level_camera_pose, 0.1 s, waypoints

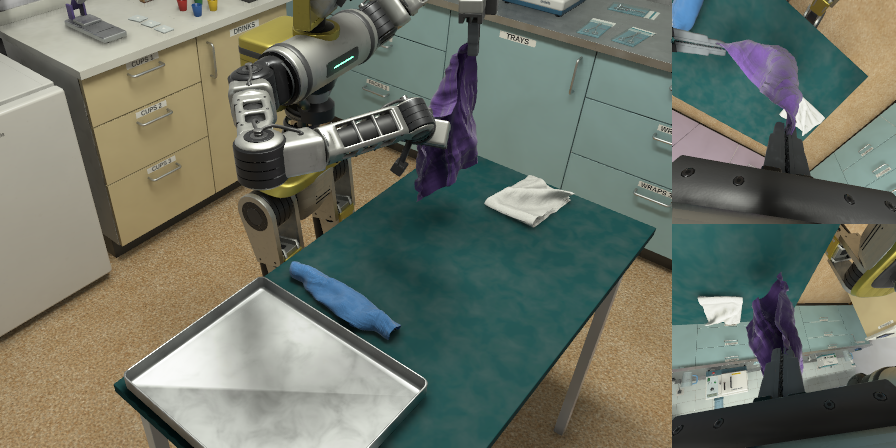R 190 711 1194, 23 64 73, -95 -1 31, 2. L 291 563 1315, 10 99 -3, 31 0 95, 2. Base. Camera 1003, 0 62 79, 100 -1 0
R547678549523564573405499531002 L573641579510599497531500595002 B500500500

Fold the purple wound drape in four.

R545676546524572566406499535003 L571643579508600497518501598003
